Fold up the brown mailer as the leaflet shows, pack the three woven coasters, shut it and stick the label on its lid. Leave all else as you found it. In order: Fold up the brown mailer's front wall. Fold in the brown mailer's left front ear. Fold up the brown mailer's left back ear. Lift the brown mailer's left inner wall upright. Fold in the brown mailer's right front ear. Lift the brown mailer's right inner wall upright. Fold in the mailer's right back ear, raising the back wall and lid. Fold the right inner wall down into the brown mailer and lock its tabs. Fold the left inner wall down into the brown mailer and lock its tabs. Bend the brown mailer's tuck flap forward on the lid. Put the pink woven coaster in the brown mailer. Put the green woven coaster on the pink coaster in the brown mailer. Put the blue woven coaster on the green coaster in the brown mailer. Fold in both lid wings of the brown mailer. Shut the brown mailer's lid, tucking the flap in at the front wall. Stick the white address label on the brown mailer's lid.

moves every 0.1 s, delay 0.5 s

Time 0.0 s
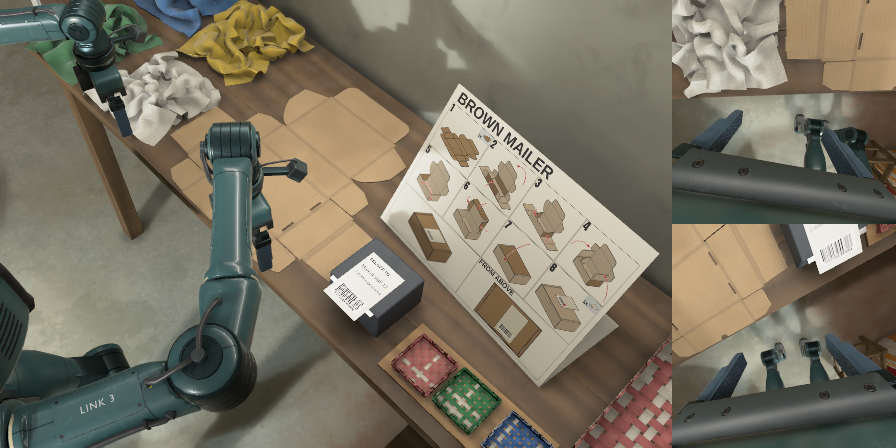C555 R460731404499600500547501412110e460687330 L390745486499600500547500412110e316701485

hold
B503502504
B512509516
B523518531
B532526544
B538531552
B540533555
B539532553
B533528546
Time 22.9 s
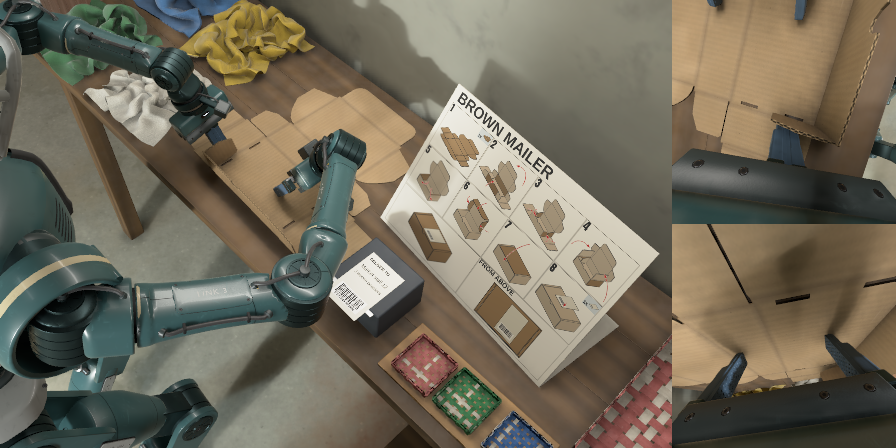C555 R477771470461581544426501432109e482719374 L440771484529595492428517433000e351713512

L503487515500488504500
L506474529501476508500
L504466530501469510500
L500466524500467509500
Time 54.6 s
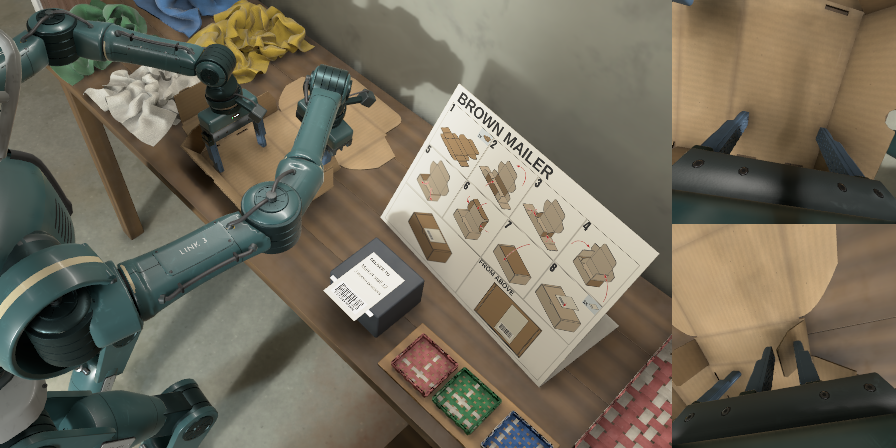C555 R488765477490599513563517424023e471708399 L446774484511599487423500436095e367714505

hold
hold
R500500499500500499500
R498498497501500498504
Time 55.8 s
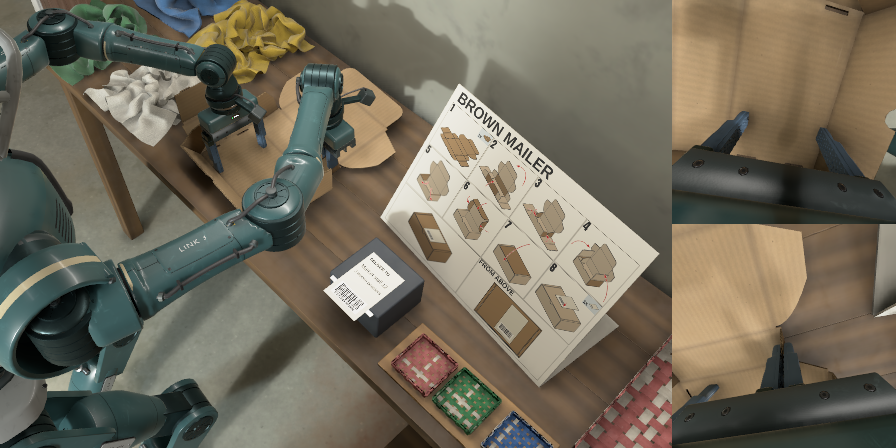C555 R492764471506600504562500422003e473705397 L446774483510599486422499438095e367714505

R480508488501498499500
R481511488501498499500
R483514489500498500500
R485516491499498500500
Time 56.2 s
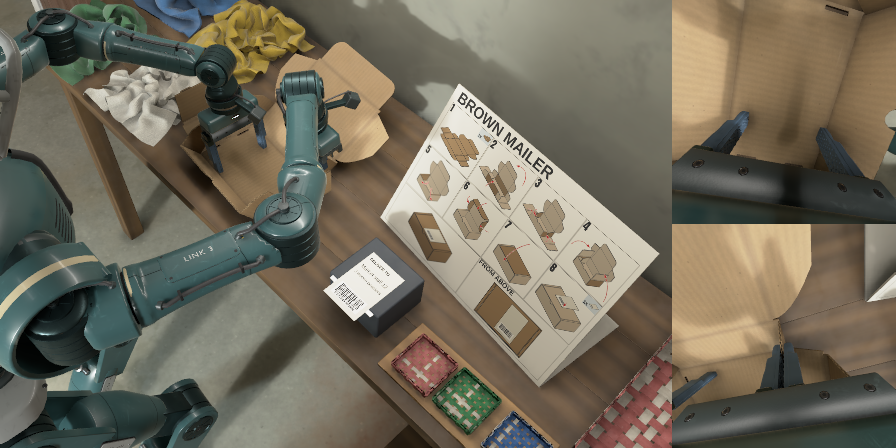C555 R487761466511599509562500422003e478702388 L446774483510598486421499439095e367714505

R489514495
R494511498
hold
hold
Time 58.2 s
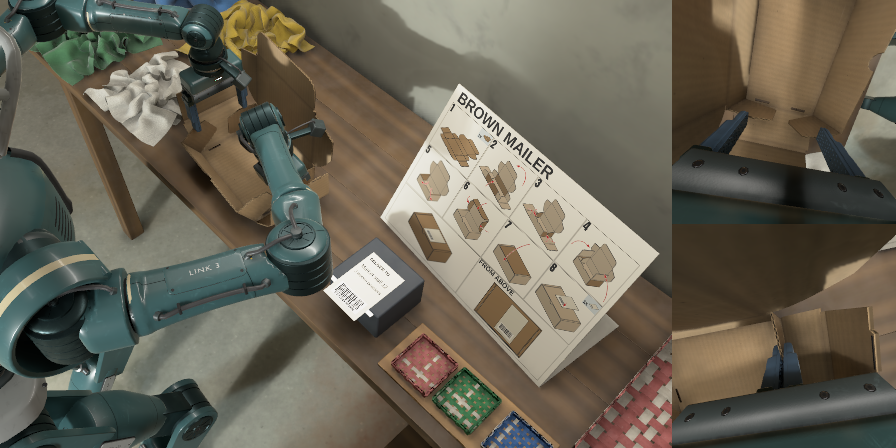C555 R475766456518597515561501421002e483702377 L437757496500600500420500439092e363702508

L500519498500499499500
hold
L499516497
hold
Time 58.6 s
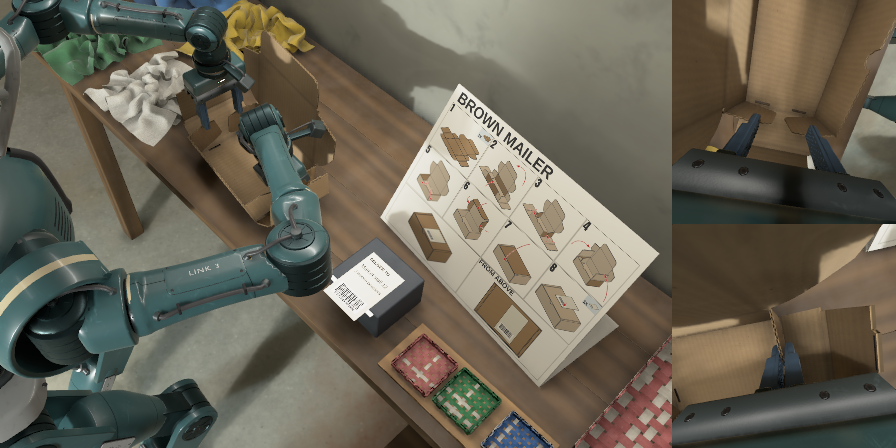C555 R474767456517597514561500421009e483702377 L438758495499600500420499440061e365703507

hold
hold
hold
R501500501
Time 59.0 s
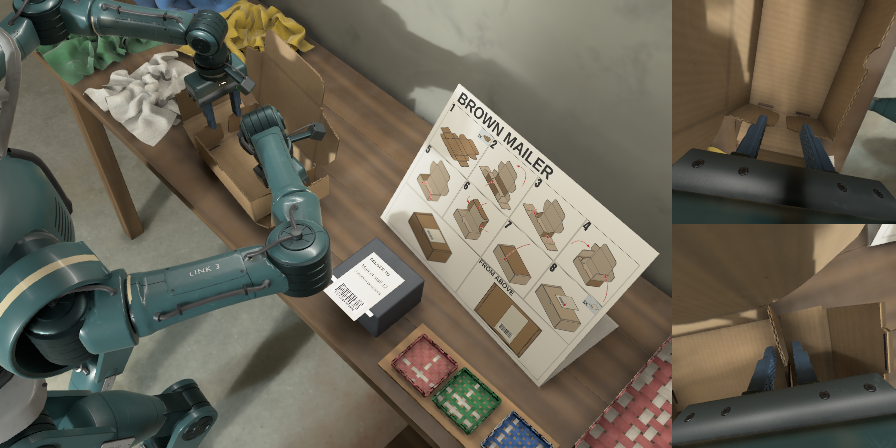C555 R474768456517598513561500421024e482703377 L439759496500600501420501440047e365703507

hold
L498516497
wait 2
R497481498
R495460495
R499450493500501501500
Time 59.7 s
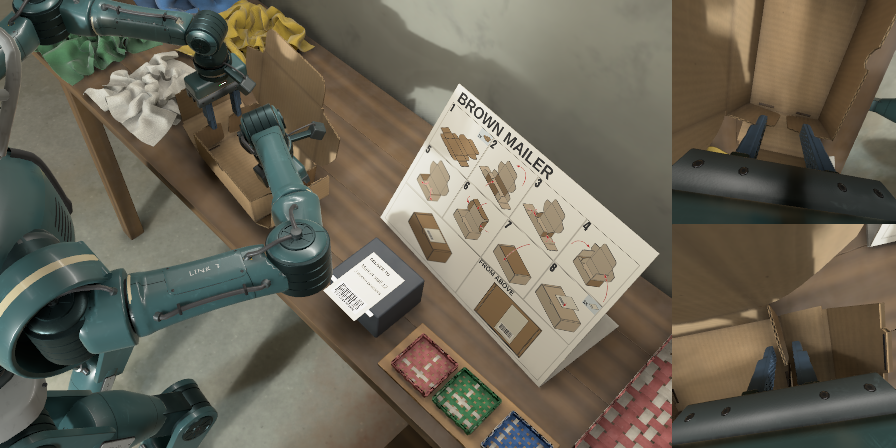C555 R474767456516598513561500421024e482702377 L439759496501600502420502440047e365703507

R505453490501502503500
R514459485502503505500
R521467479503502506492
R527481472505501506500
R530493467506501506500
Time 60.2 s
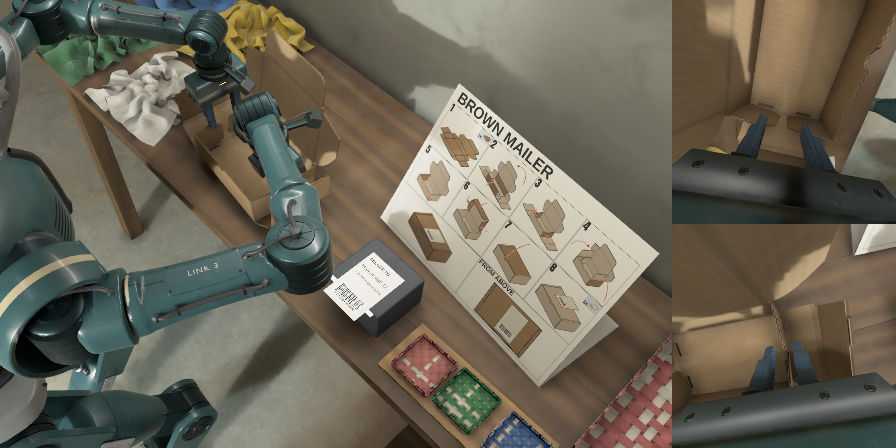C555 R473756454517598514561501421024e483699376 L439759496501600502420502440047e365703507

R532503464507500506500
R530510466508500506500
R524524475511500506500
R516537488512501506506
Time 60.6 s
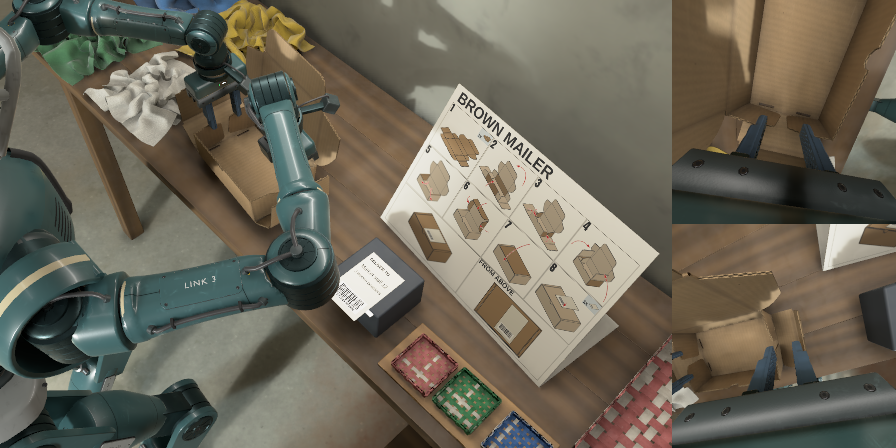C555 R479740446510598517558508419019e484692366 L439759496501600502420502440047e365703507

R502539508512501506500
R489532524511500506517e501512504
R484513528509500506500e502505510
R485495524508500506516e502502509
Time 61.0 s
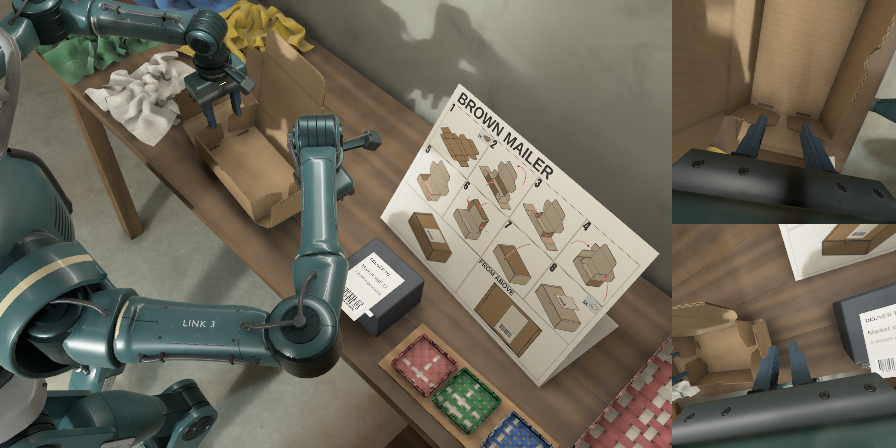C555 R491741432502596529557523421016e485697345 L439759496501600502420502440047e365703507

R485489523509500506500e501504506 Le499506500
R483494524509500507518
R482499527510501507500
R481503528510501506512
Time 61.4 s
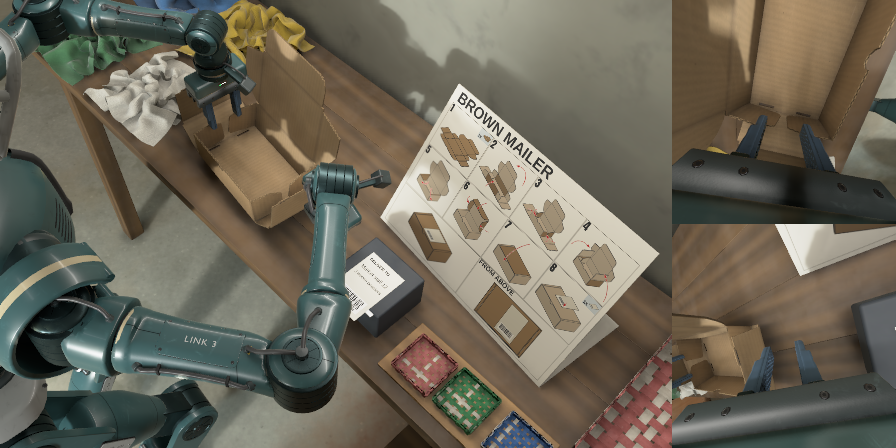C555 R490756436494589545554541426033e484704337 L439759496501600502420502440047e365704507

R479507530510502504500
R480511528508503501489
R484514522501503495500
R490515514494503490472
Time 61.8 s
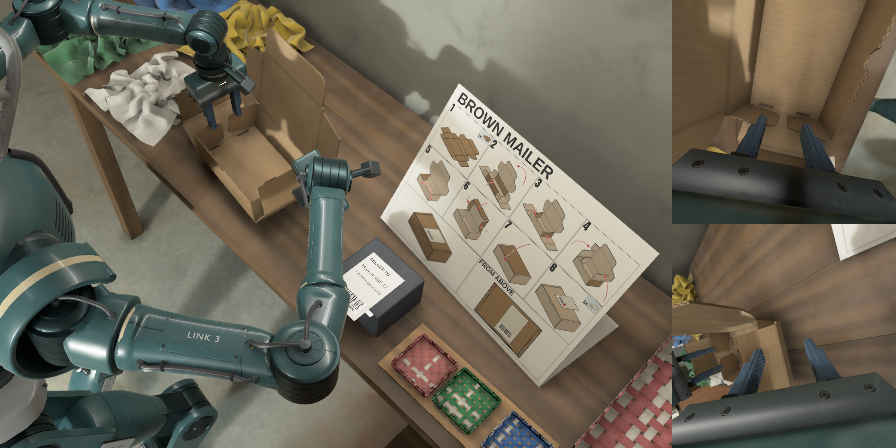C555 R484752446486582556549554432060e485706341 L439759496501600502420502439047e365703507

R495515508490504484500
R499515503488505480480e501487527
R500515501488505478500
R500515502489504479490
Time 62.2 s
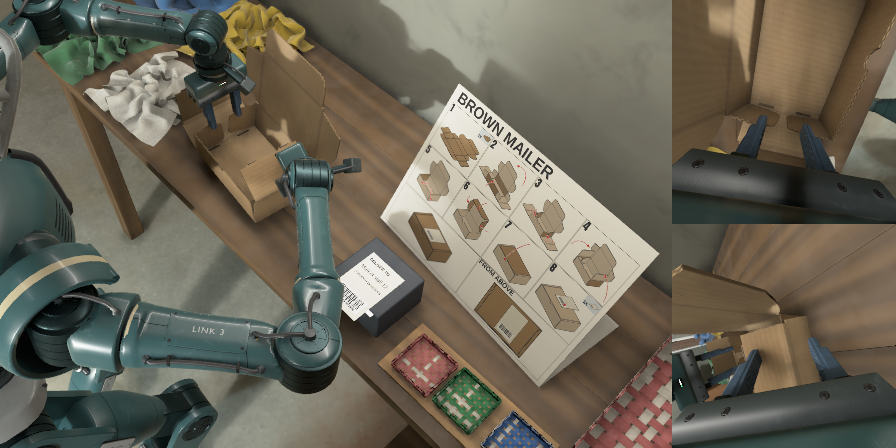C555 R475755457486574566544564438061e485710346 L439759496501600502420502439047e365703507

R501514500489503479490
R501514499489502479490
R503516498491502480490
R505518498493501481490
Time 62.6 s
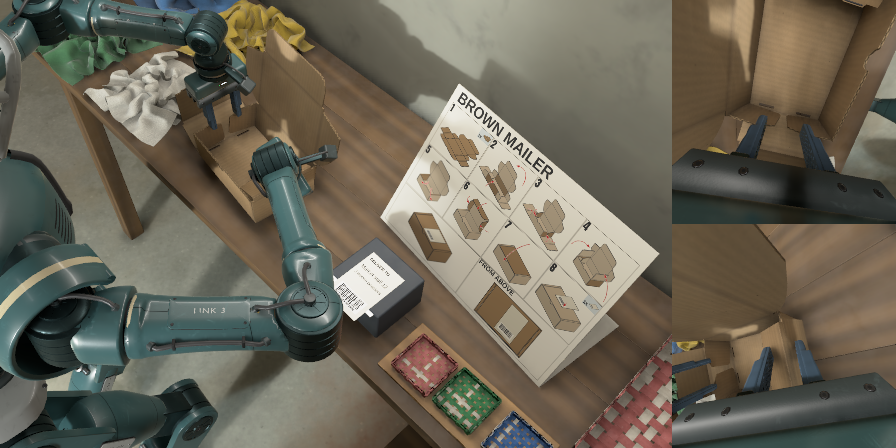C555 R474759459510583554553542426030e486707356 L439759496501600502420502439047e365704507

R506520498497501485490
R506521498500501489490
R506522498500500495500
hold
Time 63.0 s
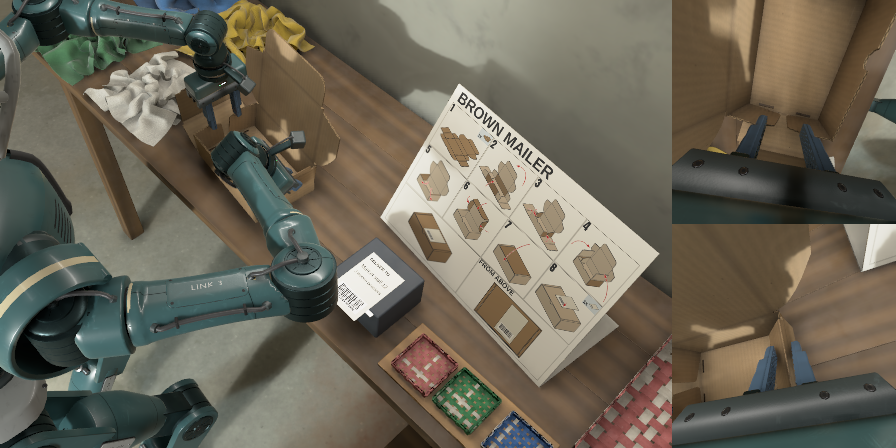C555 R475761458540582542558513420021e485703368 L439759495501600502420502439047e365704507

hold
R506521499
hold
hold
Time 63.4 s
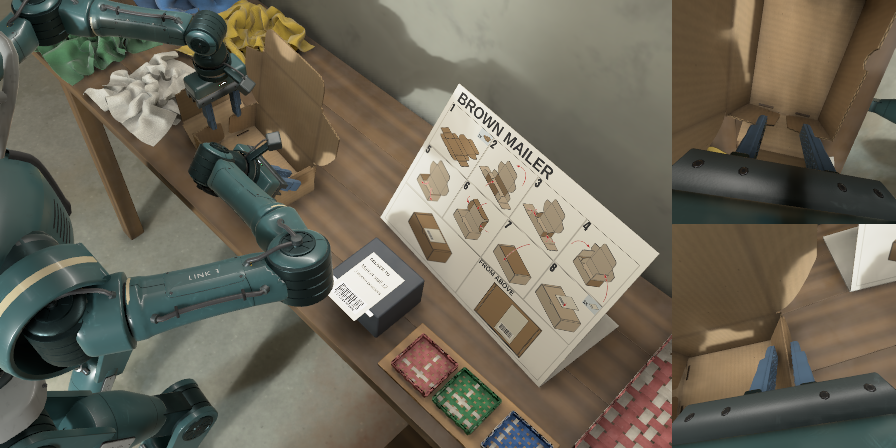C555 R475761458557570543559502419020e483704375 L439759495501600501420502439047e365704507

R506520499496501502500
R505520500496501502510
R503514501496501502508
R500508503496501502509
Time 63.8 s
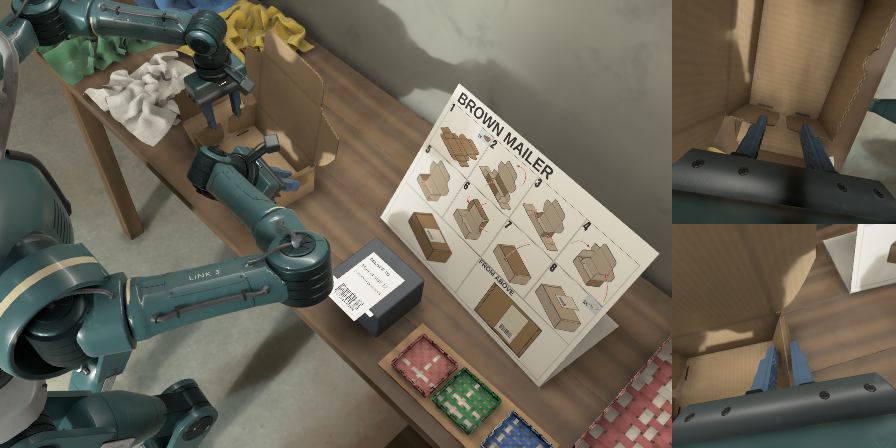C555 R475761458557569544559502419018e483705374 L439759495501600501420502439047e365704507

R500499502
R500503501
R501508501499500500497
R501510500
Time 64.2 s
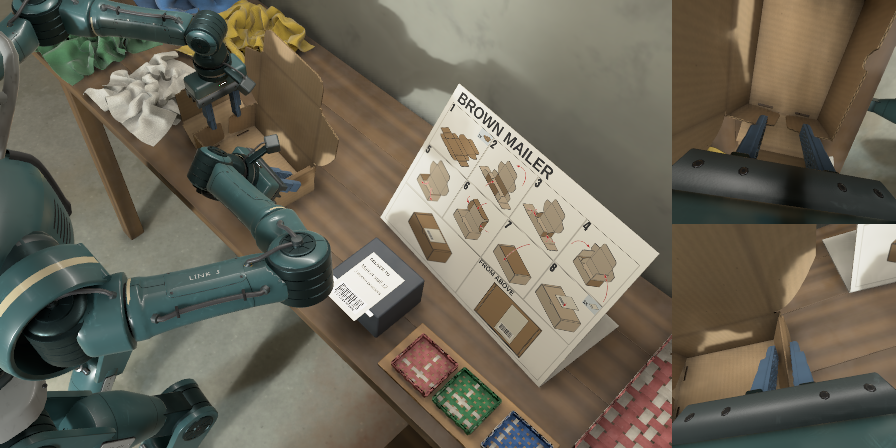C555 R475763458557570543559502419024e483705375 L439759495501600501420501439046e365704507

R501509500
R500508500499500501490
R502507500
R504506500499500501490
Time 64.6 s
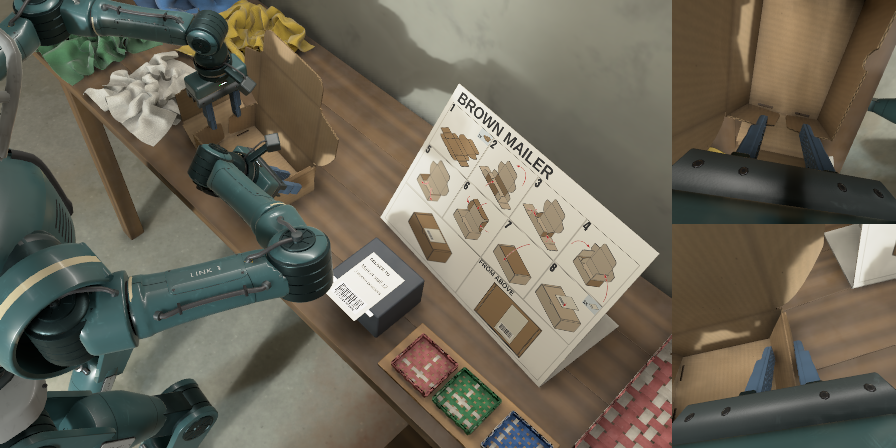C555 R474764459557571541558501419028e483705377 L439759495500600501420501439046e365704507

R505506499499500501490
R506507498499501500490
R505507498499501500490
hold
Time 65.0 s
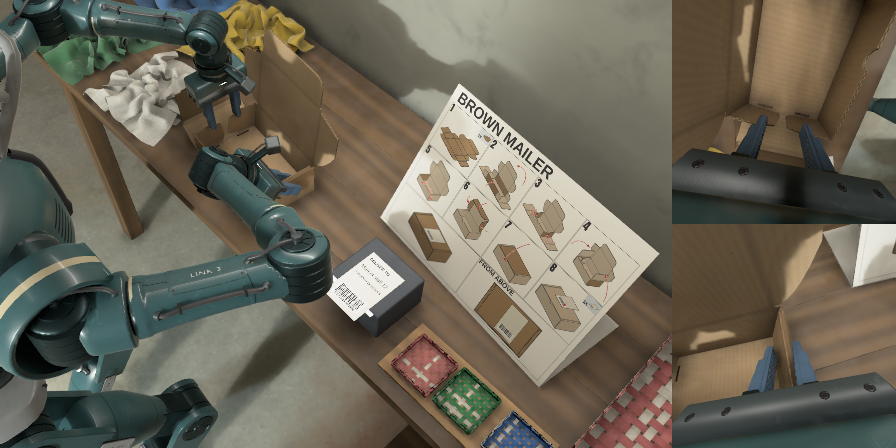C555 R475765459557571541558500419022e483706377 L439759495500600501420501439046e365704507

R505506499
hold
hold
hold
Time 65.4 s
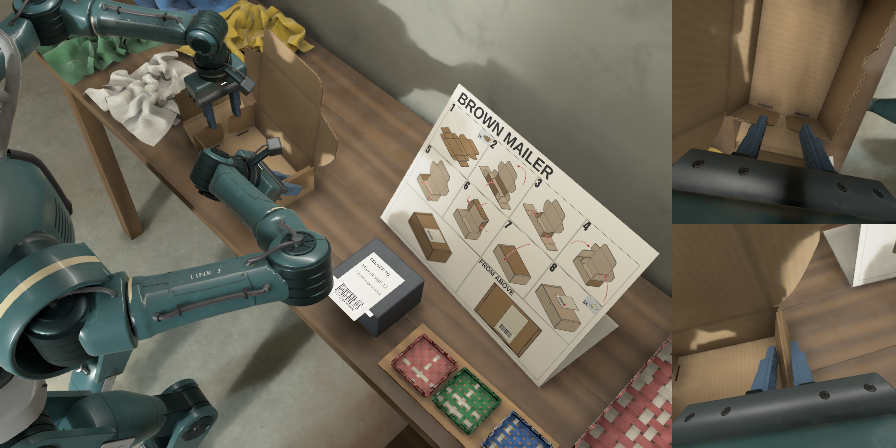C555 R475765458557571542559501419018e483706375 L439759495500600501420501439046e365704507

R504505500499501500490
R504506500
R504509500498501499500
R504513501497500498500
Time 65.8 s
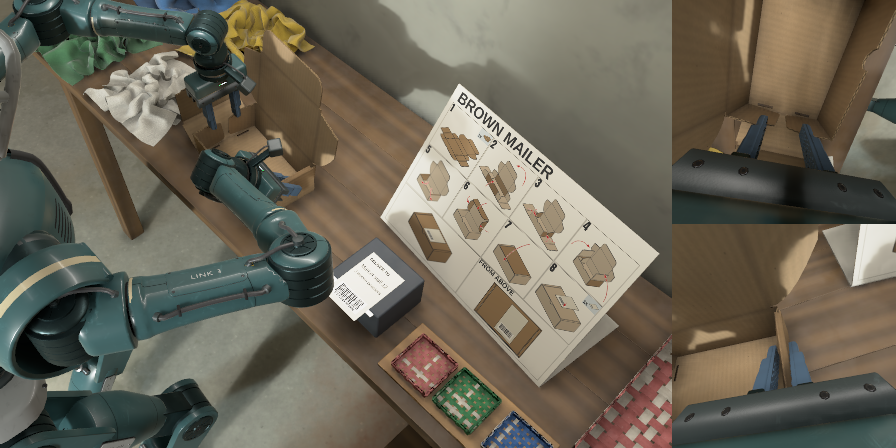C555 R475765458556571542559501419015e483706375 L439759495500600501420501439046e365704507

R503516501497500497500
R503519501497501498500
R502518501496501499496
hold
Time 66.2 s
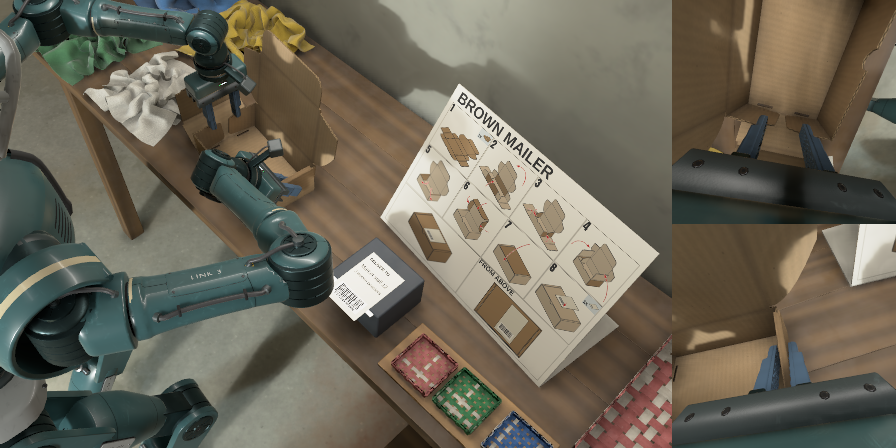C555 R475766458557571541558501419013e483706375 L439759495500600501420500439046e365704507

hold
hold
hold
hold
